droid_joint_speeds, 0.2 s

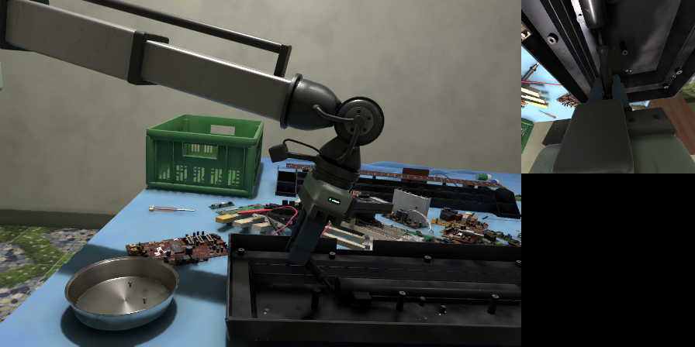R joints 20 80 232 215 -6 -96 -19, 860 -313 77, -31 0 -95, 0 -100 0, 19. Camera 746 -846 342, 9 96 -26, 99 -7 8

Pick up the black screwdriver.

[0.02, 0.05, -0.034, -0.034, 0.16, 0.41, -0.02, 0.81]
